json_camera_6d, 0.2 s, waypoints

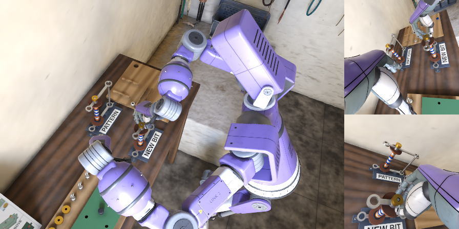R -117 36 1170, -14 60 79, -64 -66 39, 17, tips 12 30 124, 24 66 126, 6 59 124, -10 43 55. L -223 147 983, -13 61 78, 14 79 -59, 96, tips 15 12 123, 21 -106 124, 4 -106 125, -13 -107 122. Base. Camera 1156, 13 -61 -78
{"right": {"position": [-0.117, 0.036, 1.170], "rotation": [-0.755, 0.448, -0.478, -0.641, -0.659, 0.394], "gripper": 0.017, "thumb": [0.012, 0.030, 0.124], "index": [0.024, 0.066, 0.126], "middle": [0.006, 0.059, 0.124], "ring": [-0.010, 0.043, 0.055]}, "left": {"position": [-0.223, 0.147, 0.983], "rotation": [0.980, -0.034, 0.194, 0.144, 0.795, -0.590], "gripper": 0.096, "thumb": [0.015, 0.012, 0.123], "index": [0.021, -0.106, 0.124], "middle": [0.004, -0.106, 0.125], "ring": [-0.013, -0.107, 0.122]}, "base": [0.000, 0.000, 0.000]}

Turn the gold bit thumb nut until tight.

{"right": {"position": [-0.116, 0.030, 1.164], "rotation": [-0.733, 0.471, -0.492, -0.667, -0.643, 0.377], "gripper": 0.021, "thumb": [0.013, 0.028, 0.124], "index": [0.024, 0.067, 0.126], "middle": [0.006, 0.062, 0.124], "ring": [-0.010, 0.043, 0.055]}, "left": {"position": [-0.223, 0.147, 0.983], "rotation": [0.981, -0.035, 0.193, 0.144, 0.794, -0.590], "gripper": 0.096, "thumb": [0.015, 0.012, 0.123], "index": [0.021, -0.106, 0.124], "middle": [0.004, -0.106, 0.125], "ring": [-0.013, -0.107, 0.122]}, "base": [0.000, 0.000, 0.000]}
